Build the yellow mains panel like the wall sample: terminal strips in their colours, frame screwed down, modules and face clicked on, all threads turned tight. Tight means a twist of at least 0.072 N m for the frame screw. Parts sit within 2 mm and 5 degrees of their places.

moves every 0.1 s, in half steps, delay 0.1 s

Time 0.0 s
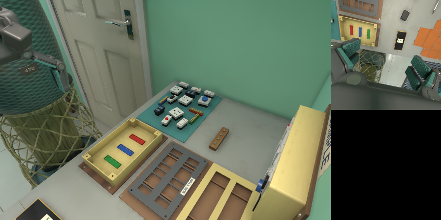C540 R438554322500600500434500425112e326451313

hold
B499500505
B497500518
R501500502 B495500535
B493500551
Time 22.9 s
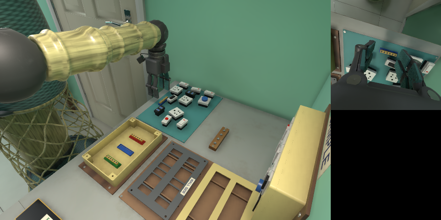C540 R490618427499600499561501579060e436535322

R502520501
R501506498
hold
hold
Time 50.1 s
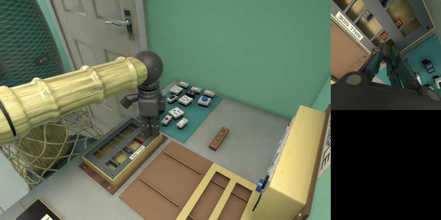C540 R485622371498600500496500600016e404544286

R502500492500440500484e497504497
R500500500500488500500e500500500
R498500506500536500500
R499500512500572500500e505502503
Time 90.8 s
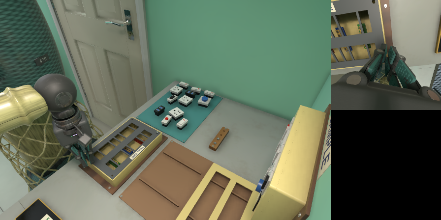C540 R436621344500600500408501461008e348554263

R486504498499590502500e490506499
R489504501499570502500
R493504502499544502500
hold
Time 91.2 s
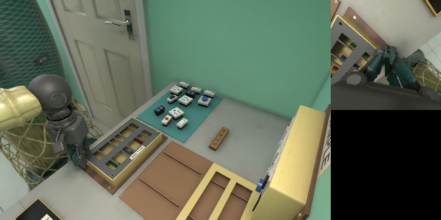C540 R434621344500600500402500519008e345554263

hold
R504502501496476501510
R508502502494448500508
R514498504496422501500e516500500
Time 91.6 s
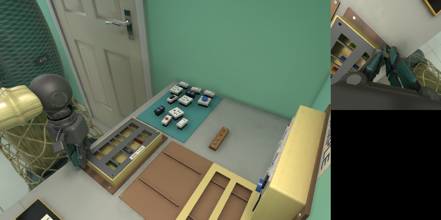C540 R434621344500600498401500510018e346554263

R515496504498406499500e514504502
R515498506500398500500e512500501
R512498509500396500500e510494503
R512500511500396500500e514498504
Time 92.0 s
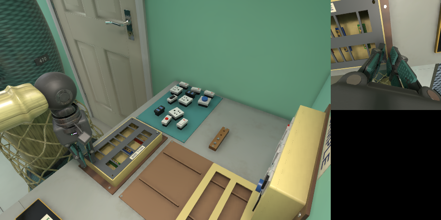C540 R437621345501600498417500444016e349553263

R509500513500396500500e512500503
R507500514500396500500e512498503
R504498516500396500500e512498503
R502498517500394500500e510496503
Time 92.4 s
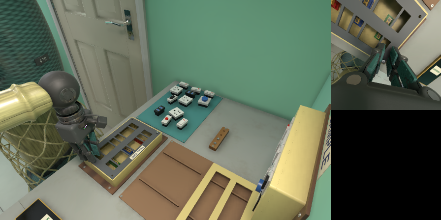C540 R439621347503600499481500402016e352553264

R498500516500396500500e508498502
R494500515500396500500
R492500514500398500500e504498501
R489500512500396500500e501500502
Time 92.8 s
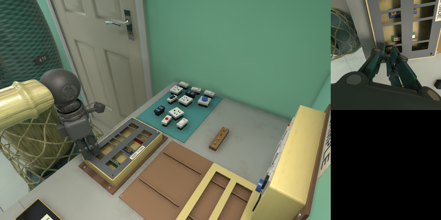C540 R438621351502600501555500417016e353552264

R487500511499396502500e497498497
R486500507500396500500e494494498
R486500505500396500500e494500498
R485498502500396500500
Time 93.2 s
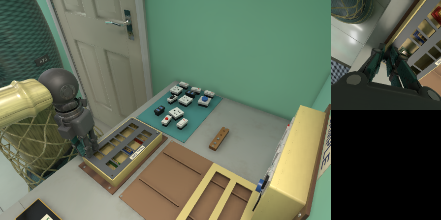C540 R435621352501600502598500480016e353552264

R484500500499396502500e492498498
R486500496499398502500e492500498
R487500493500398500500e490500499
R490498491500402500500e486496496
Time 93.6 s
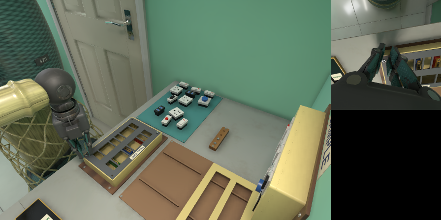C540 R432621352499600502584500554016e352551264

R490500489500402500500e488500499
R493502488499400502500e490498497
R495502486499400502500e490500497
R499500487500400500500e494498500
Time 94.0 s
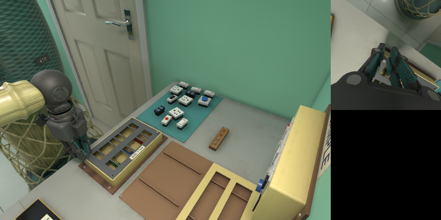C540 R430621349497600500525500597016e349551263

R499502487500408500500e492502500
R501502490500424500500
R502500494500458500484
R499500502499508502500
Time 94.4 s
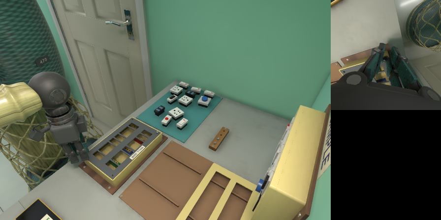C540 R430622347498600499465500594016e347551263

R499500510499554502500
R501500513500582500500e510504503
R502500515500596500500e506510500
R505500514500600500500e512506503
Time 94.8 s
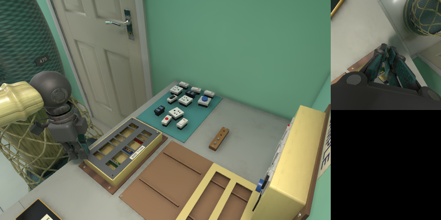C540 R430622348497600500497500600008e348550263

R507500514500602500500e512506503
R509500513499602498500e508502500
R512500509499602498500e512500503
R514500508500602500500e510498501
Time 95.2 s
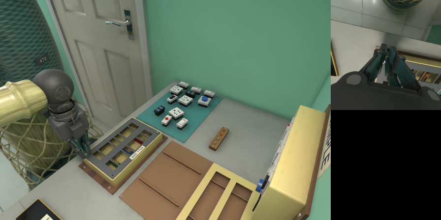C540 R431622352498600502572500569008e350551263

R515500504500604500500e510506503
R516500502499604498500e508508502
R516500500499606498500e504502499
R516500496498606499500e506502500
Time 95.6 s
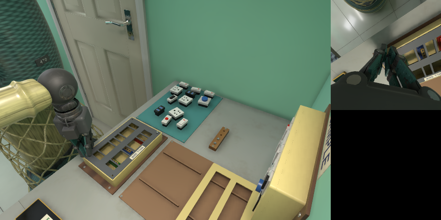C540 R435622353500600503600500500008e353552264

R514500493500606500500
R513500491498606499500
R511500488498604499500e502504501
R508500486498606499500e496510499
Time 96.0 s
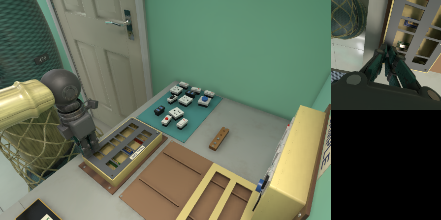C540 R438622352502600502571500430008e354551264

R506500485498606499500e496506499
R502500484498606499500e494502498
R500498484498606499500e490502497
R496498484498604499500e488498497
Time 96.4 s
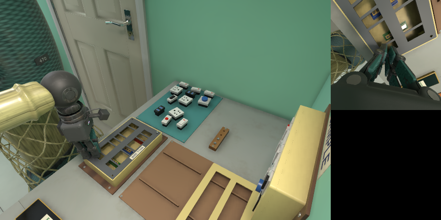C540 R439622348503600500501500400008e353553264

R493498486498606499500e490502497
R491498487498604499500e488502497
R488498489500604500500e488502497
R486498492500604500500e488502497
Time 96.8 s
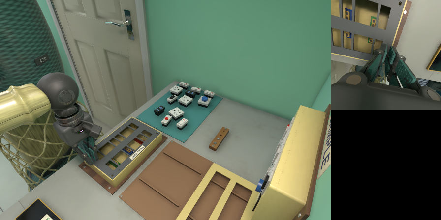C540 R438622345502600498430500428008e350553263

R485498494499604502500e490502497
R484498498499602502500e492500498
R485500500498590499500e494500498
R489500501498570499500e494502498
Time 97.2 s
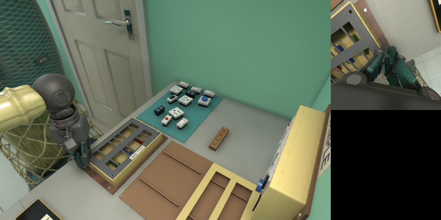C540 R435622344500600497400500497007e348554263

R493500502500540500500e498506501
R498500501499516502500
hold
R499500502500500500500
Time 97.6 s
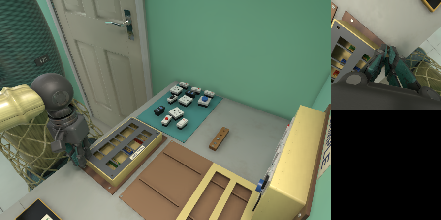C540 R434622344500600497403500523007e347554263

R500500500500498500510
R504498501500478500508
R508498500500454500500
R512498501500428500500
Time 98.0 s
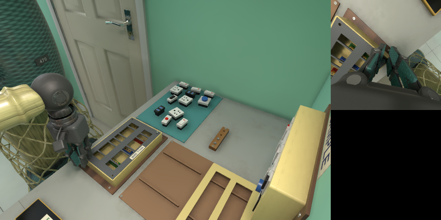C540 R434621344500600497401500512015e347554263

R514496504500408500500e510500501
R515496506500398500500e510502503
R514498508500398500500e512502501
R512500511500396500500e512498501
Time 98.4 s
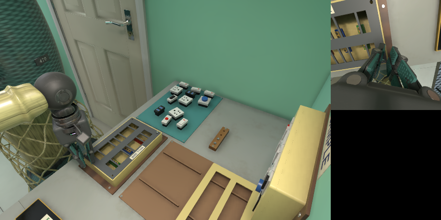C540 R437621345501600498415500447016e349554263

R509500513500396500500e510498503
R507500514500396500500e510496503
R504498516500396500500e512498503
R502498517500396500500e510498503
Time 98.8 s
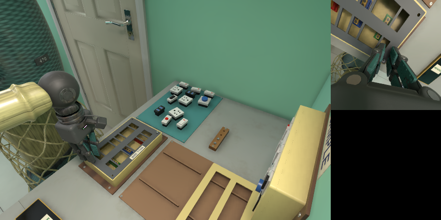C540 R439621347503600499477500403016e352553264

R500500516500396500500e508494502
R496500515500396500500e506498502
R492498514500396500500e502498501
R489500512499396502500e504500501
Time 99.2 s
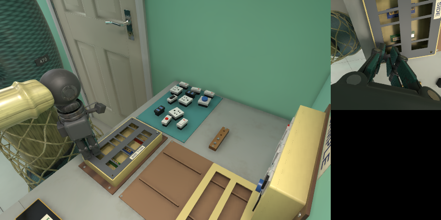C540 R439621350503600501544500410016e353552264

R487500511499398502500
R487502509500396500500e496500499
R486500505500396500500e494500498
R483500502500396500500
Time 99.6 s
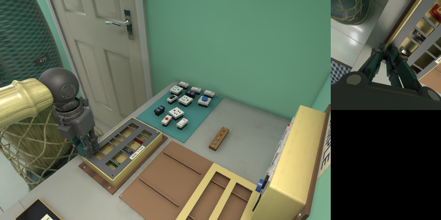C540 R436621353501600502594500467016e354552264

R485498500500396500500e490492497
R486500498500398500500e492502500
R487498493499400502500e490500497
R488500491499400502500e488500497
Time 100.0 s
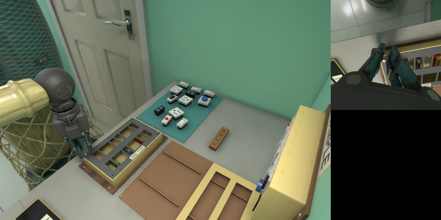C540 R432621352499600502586500551016e352551264

R492502490500400500500e486498496
R493500488500400500500e488502499
R495500486499402502500e492494498
R497504487499400502500e492500498
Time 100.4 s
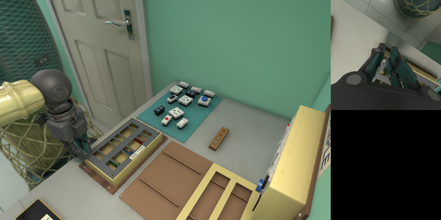C540 R430621349498600500528500596016e349551263

R501502488500406500500e490500497
R501502490500420500500
R502502494500448500484
R500502500499498502500
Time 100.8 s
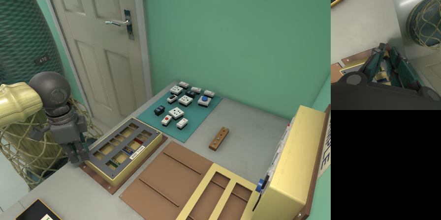C540 R431622347498600499466500594015e347551263

R498502508499546502500
R499502512500578500500e508504502
R500502515500596500500e504510499
R502502515500602500500e512506503
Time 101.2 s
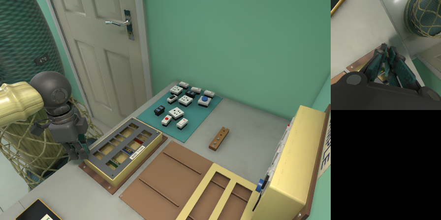C540 R430622349498600500502500600007e348550263

R505502514500602500500e512502503
R507502512500602500500e512506503
R510502511500602500500e512508503
R512502509500600500500e510500501
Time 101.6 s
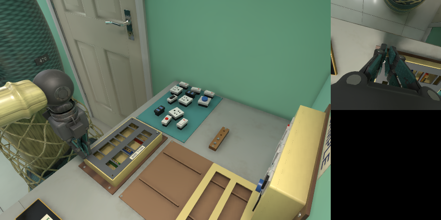C540 R432622352498600502570500572007e350551263

R515502506500604500500e510504501
R515500504500604500500e510504503
R516500502500606500500e510502503
R515500498499606498500e506506502
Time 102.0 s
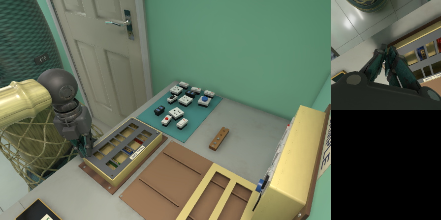C540 R434622353499600503600501504007e353552264

R514500495499606498500e502506501
R514500493500606500500e502500501
R513500491500606500500
R509500488498606499500
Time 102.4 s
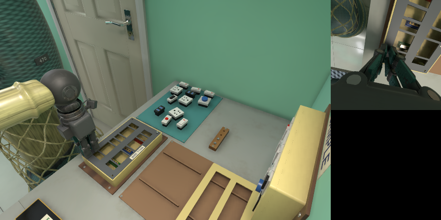C540 R437622352501600502580500440007e354553264

R507500487498604499500
R504500485499604498500e490514497
R502500484499604498500e488518497
R498500485500604500500e488508497
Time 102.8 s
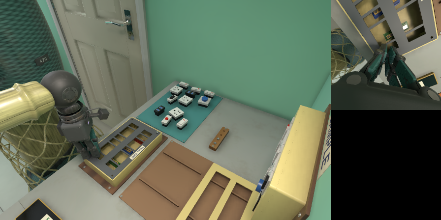C540 R439622349502600500504500400007e353552264

R495500486498604499500e487502495
R493500488498602499500e488504497
R490500489498602499500e488502497
R488500491498604499500e486500496
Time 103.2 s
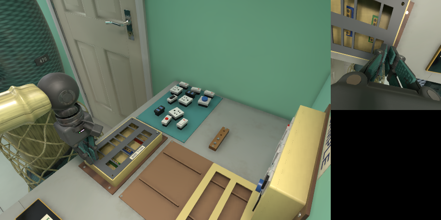C540 R438622346502600499433500426007e351554263

R486500492498606499500e488504499
R485500496498606499500e488502497
R486500498498592501500e496502499
R490500499498574501500e500500500
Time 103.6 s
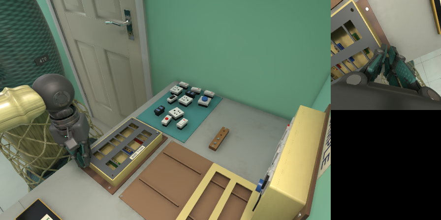C540 R435622344501600498400501494007e348554263

R494500500499548502500e498504499
hold
R500500500500504500500
hold
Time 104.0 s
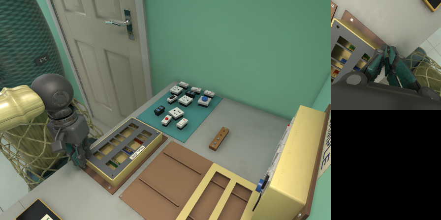C540 R434622344499600498403500522007e347555263

R500500500498500499510
R502500499498484499509
R506500500500460500500
R510498501499434502500
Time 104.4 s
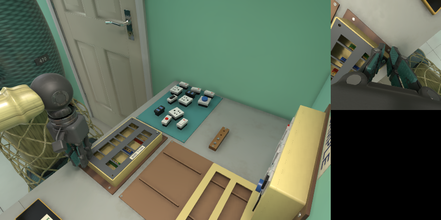C540 R434622344500600497401501514016e347555263

R514498504499412502500e513496499
R515496506500400500500e512502501
R514496508500396500500e508500500
R512498509500396500500e512496503
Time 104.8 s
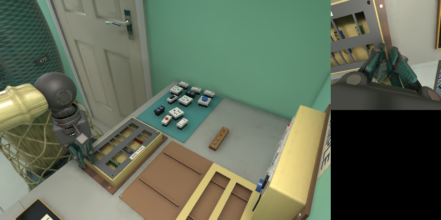C540 R437621345501600498413500450016e349554263

R511500513500396500500e512500501
R509500515500396500500e512500501
R504500516500396500500e510498501
R502500517500396500500e510498501
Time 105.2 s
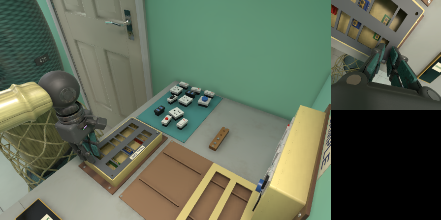C540 R439621347502600499473500404016e352553264

R498500516500396500500e508498502
R496500515500396500500
R494500515500396500500e506498502
R490498514500396500500
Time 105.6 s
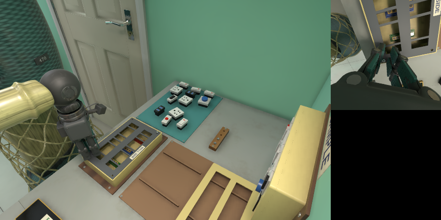C540 R438621350502600501549500413016e353552264

R489500512500396500500e498498499
R488498507500396500500e496502499
R484500506499396502500e494502498
R485500502499396502500e496498499
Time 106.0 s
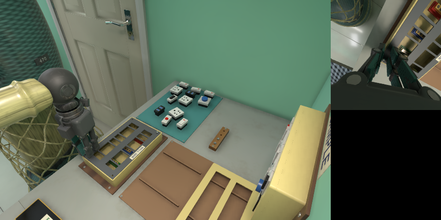C540 R436621352501600502593499463016e353553264

R485500500500396500500e492498500
R486500498500398500500e490494497
R485500494499400502500e488498497
R488498491500400500500e488494499
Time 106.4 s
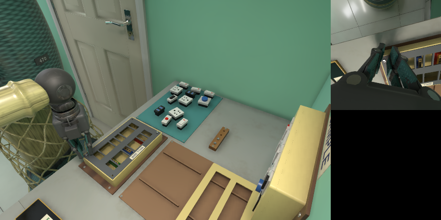C540 R433621352499600502588500547016e352552264

R490502491500400500500e490500499
R492500490500400500500e492498500
R495504488499400502500e490504497
R498502485499400502500e490498497
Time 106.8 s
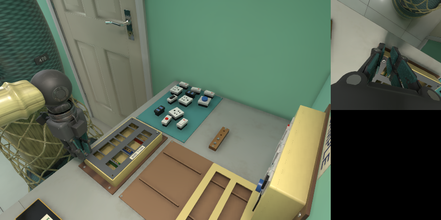C540 R430621350498600501533500595016e349551263

R500502485499402502500e492500498
R501504490499416502500
R500504494499440502484
R498504499500490500500
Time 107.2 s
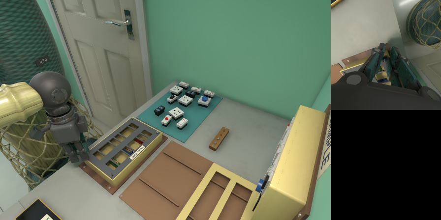C540 R431622347498600499468500595016e348551263

R497504505500538500500
R499504510499572502500e508506500
R500502515499592502500e512506501
R502504515500602500500e510506501
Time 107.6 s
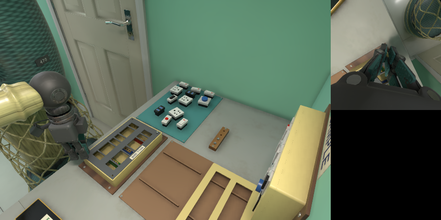C540 R430622348498600500499500600007e348551263

R505504514500602500500e508502500
R507502512500602500500e508504500
R510502511500600500500e510508501
R512502509500600500500e510508501
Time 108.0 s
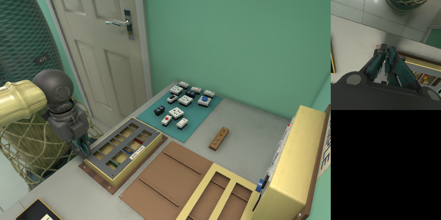C540 R431622351498600501567500574007e350552263

R513502507500604500500e512504503
R515502504500606500500e506502500
R516502502501606498500e508504502
R515502498501604498500e504506501
